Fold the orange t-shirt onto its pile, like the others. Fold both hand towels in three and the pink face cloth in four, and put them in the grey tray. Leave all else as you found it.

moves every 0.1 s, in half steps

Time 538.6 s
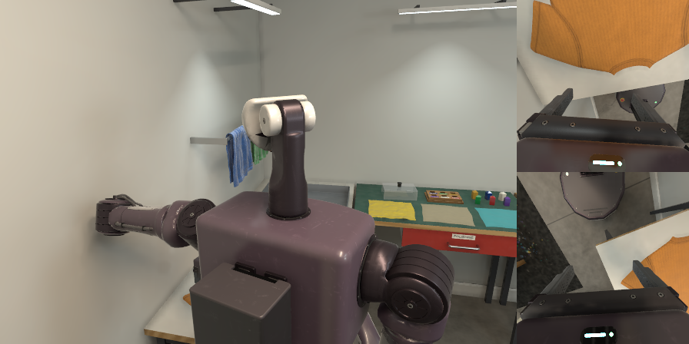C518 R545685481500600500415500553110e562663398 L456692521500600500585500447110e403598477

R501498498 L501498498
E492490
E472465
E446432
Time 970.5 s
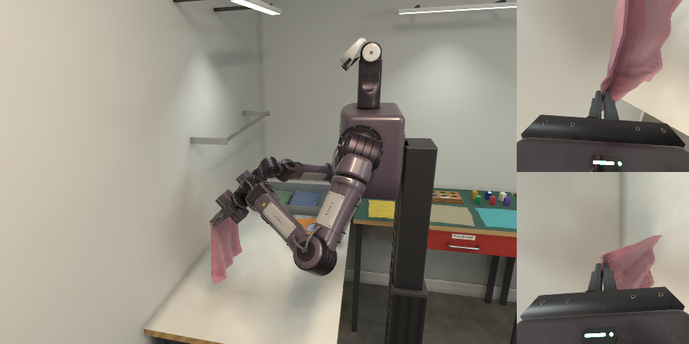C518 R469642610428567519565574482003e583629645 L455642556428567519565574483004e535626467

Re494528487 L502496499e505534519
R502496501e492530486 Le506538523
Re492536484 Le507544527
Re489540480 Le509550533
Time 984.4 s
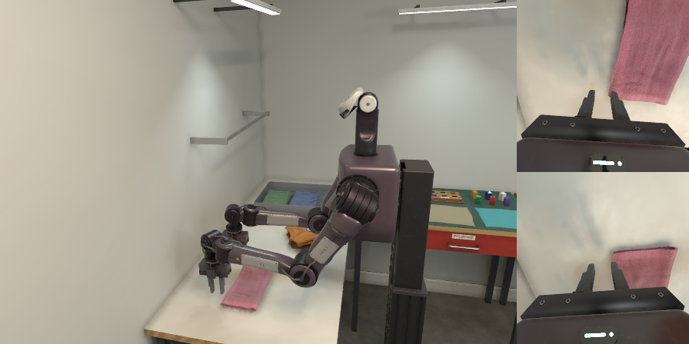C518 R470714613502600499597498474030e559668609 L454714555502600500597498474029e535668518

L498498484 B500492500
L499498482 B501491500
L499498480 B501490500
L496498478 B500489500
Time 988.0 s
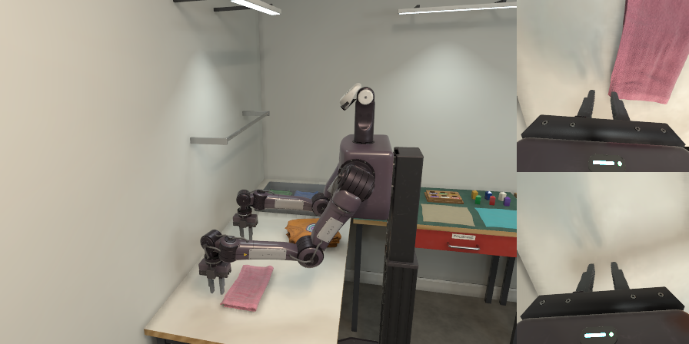C518 R479714655502600500597498474030e569668651 L454714555502600500596498472029e541669548

R523484523502500506500 L515494496501524504500
R528480526502500506500 L519492495501530504500
R530478527502500506500 L519494493502532501500
R530480527502500506500 L519494493502534501504
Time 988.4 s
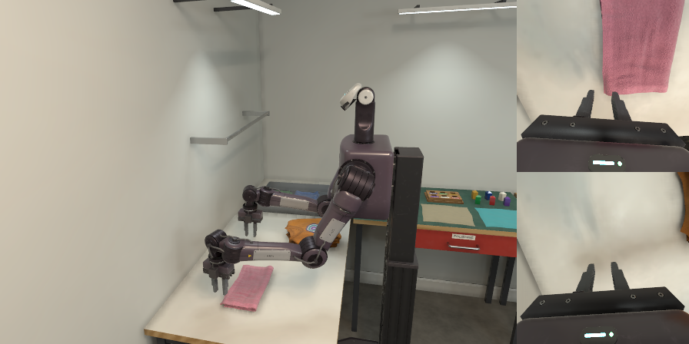C518 R485710660497600501597503474030e575672652 L458713553500600501588500452032e545670549

R530482527502500506500 L519494493501534502500
R531480525502500508500 L519496493501534502500
R531480525502500508500 L517496495503534503500
R531482525502500506500 L517496495503534503500
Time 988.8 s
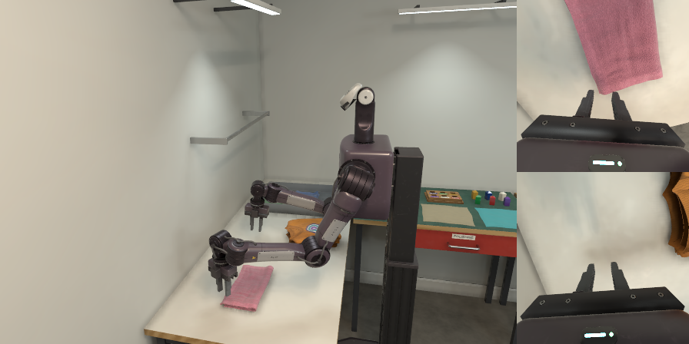C518 R491705666491600502596509475030e583675653 L461713552498600503572503431033e547671552

R533484522502500506500 L517496495502532501500
R532484520502500506500 L517498493501532502503
R532482518502500506500 L517498493501534504500
R532482518502500506500 L519500495502534501504
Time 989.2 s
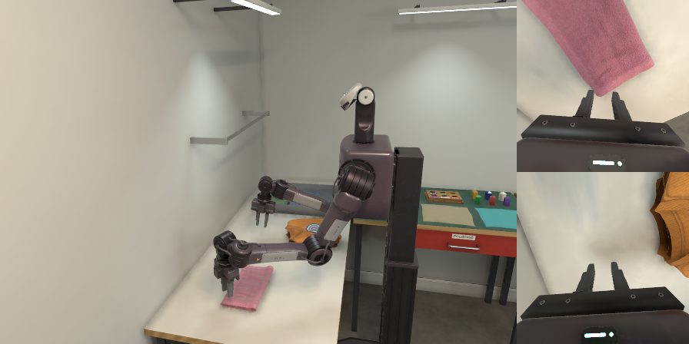C518 R498702671487599503596513475030e589677652 L465712550497600504552505415033e549672555

R534484518502500506500 L517500495502532499500
R534486518502500506500 L515498496502534499500
R533486516501500504500 L515500496502534501500
R535484515501500504500 L517500495502532501500
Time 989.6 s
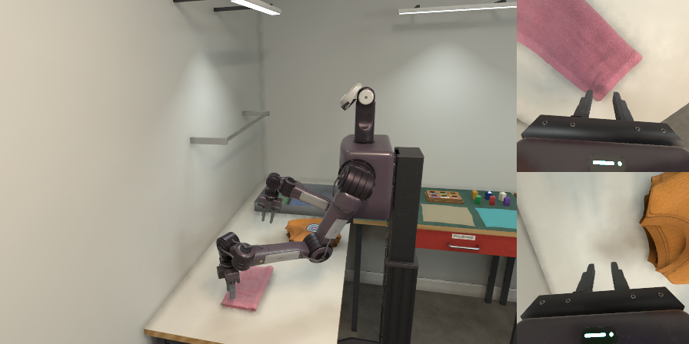C518 R505699675483598504595518475030e596678650 L468713549498600507528507404037e550671559

R537486515502500506500 L517502495502532499500e503500505
R535488514 L514502496502532499500e504502501
R521492509502500501500 L510500497502520499500e503502497
R507496502 Le506504492
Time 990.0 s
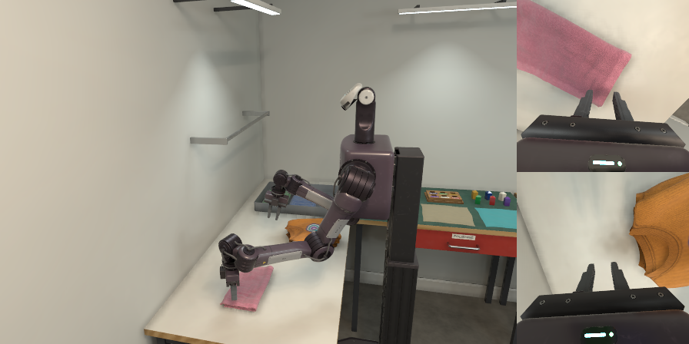C518 R511696677480598505595521475030e601679648 L471713549500600508507508401037e551671560

R502498499 L502500499500502500503
R514494505501500502500 L506502498500512500500e508506492
R529490509501500504500 L512500497502524501500
R527492507501500504500 L512500497502520501500e509504495
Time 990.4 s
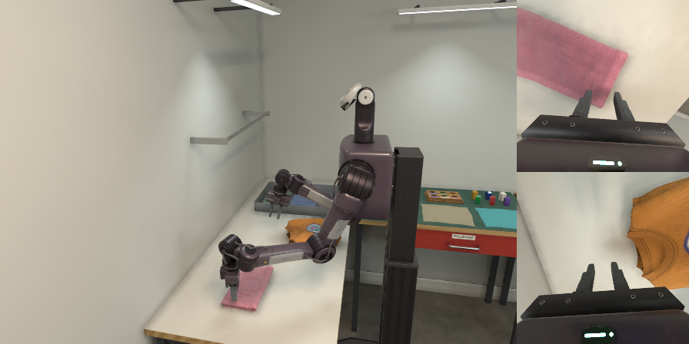C518 R514695679479598506594522475030e604679647 L472714548501600509497509400040e553672560

Le511506487
hold
R509496502 L504500499500508500500e504504493
R527490507501500504500 L510502497500522500500
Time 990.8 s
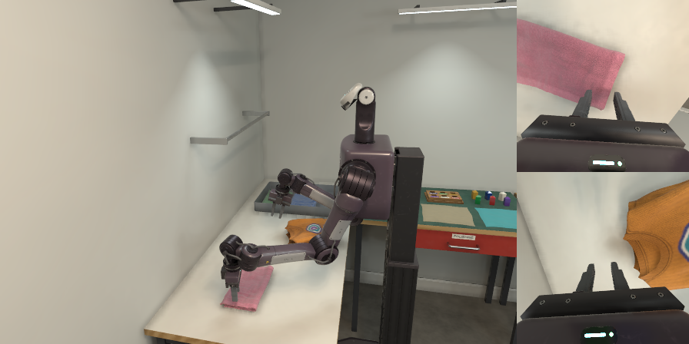C518 R516694679478597506594523475030e605679646 L472714548501600510491510401040e555673558

R533490508 L514502496502528501500
R528492505501500504500 L514502496502522501500
R518494504 L508502498500514500500
hold
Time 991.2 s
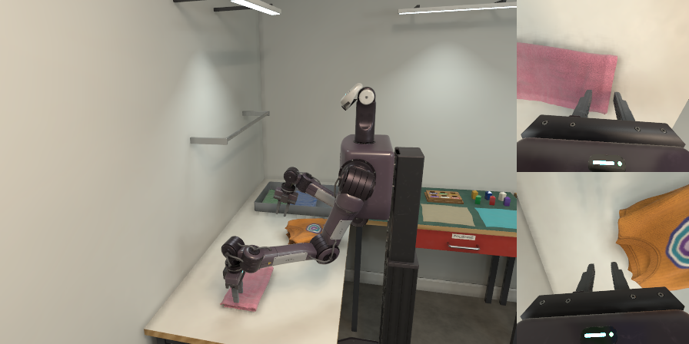C518 R522693680475597507593526476030e609679643 L475715547503599510475510404040e556673559

hold
hold
hold
L504504501
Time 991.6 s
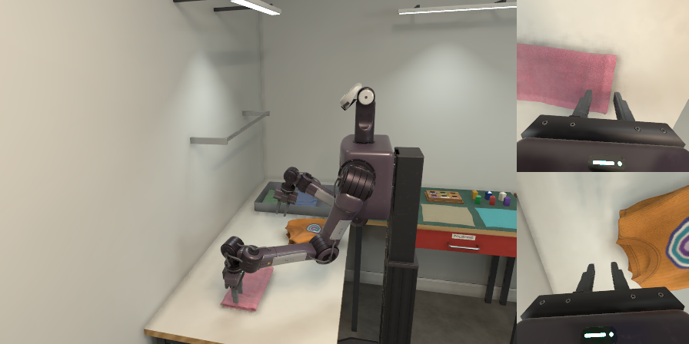C518 R521693681475597507593526476030e609679643 L474715547503599510474510404040e556673559

L502510501
L502516499
L502522499
L502524499
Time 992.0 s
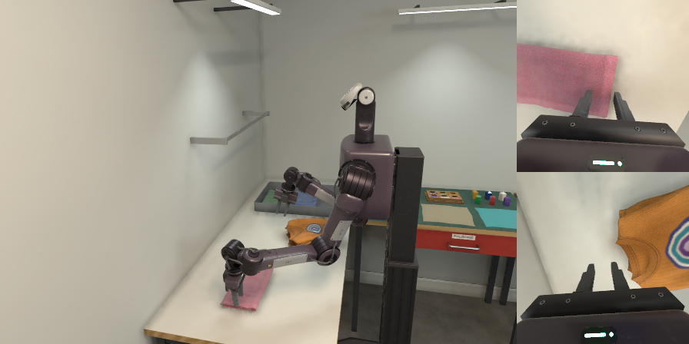C518 R522693681475597507593526476030e609679643 L474719548503599510475510404040e557674557

L502522499
L502518499
L502512499
L502504499
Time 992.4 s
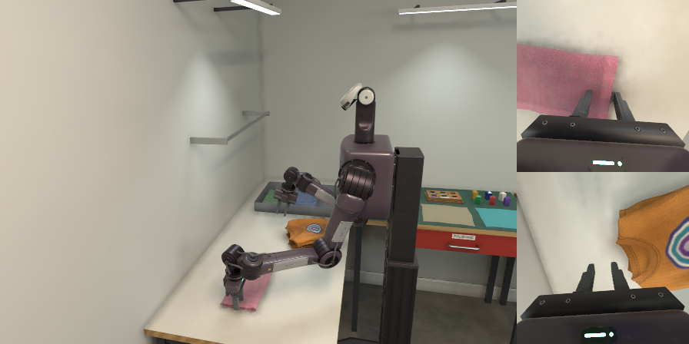C518 R522693680475597507593526476030e609679643 L474723547503599510475510404040e557675555

hold
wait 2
L502500499
L502502499
hold
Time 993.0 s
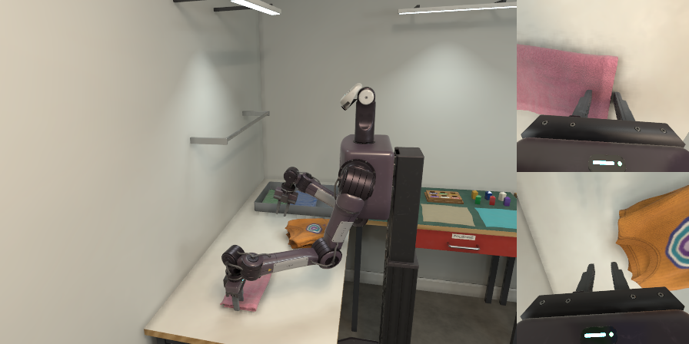C518 R522693681475597507593526476030e609679643 L474724547503599510475510404040e557675554

hold
L502502501
hold
hold
L502502499
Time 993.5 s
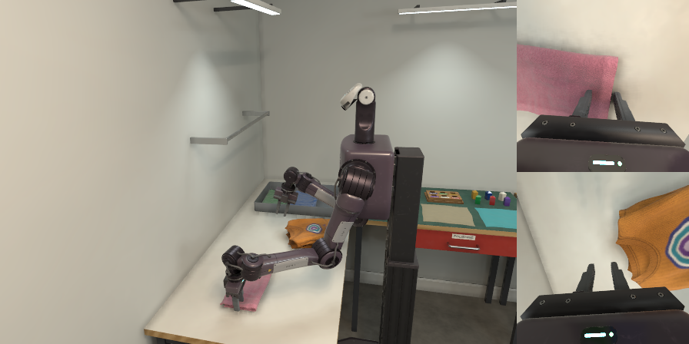C518 R522693680475597507593526476030e609679643 L475724547503599510475510404040e558675554

hold
L502502499500500500495
L502502501
L503502503500500500490
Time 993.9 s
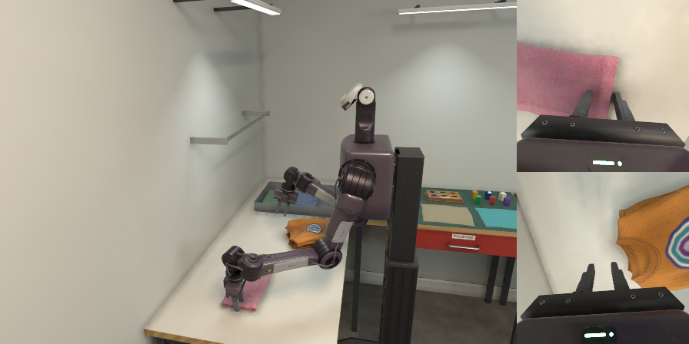C518 R522693681475597507593526475030e609679643 L474724547503599510475511404040e557675554

L503502505
L503504503500500500495
L503504505
L503504505500500500494
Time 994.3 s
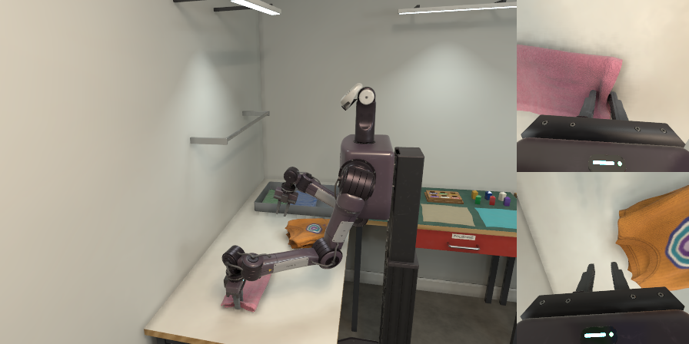C518 R522693681475597507593526475030e609679643 L475724548503599510475511404025e558675554

L503504505
L503504503500500500495
L505504505
L505504505500500500495
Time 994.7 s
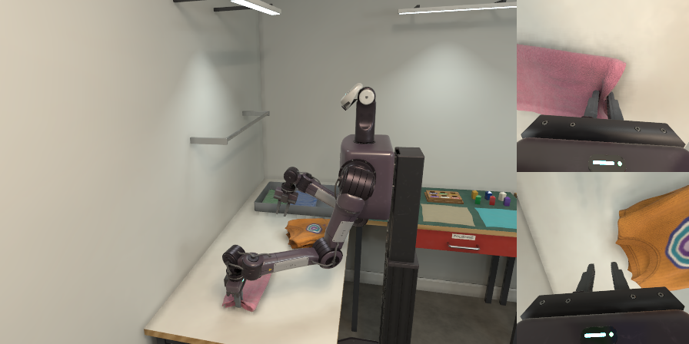C518 R522693681475597507593526476030e609679643 L475724549503599511474511404015e558675555

L503504505
L505504505498500501496
L505504505
L505504505500498500495
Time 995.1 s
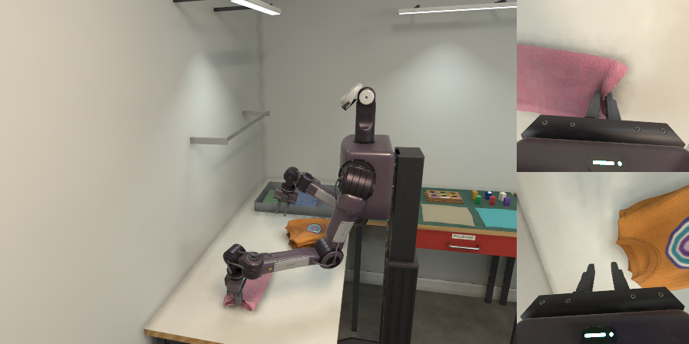C518 R522693681475597507593526476030e609679643 L475724550502599510474510404009e559675555

L503504505499500498495
L503506505499500498500
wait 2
L504504501
hold
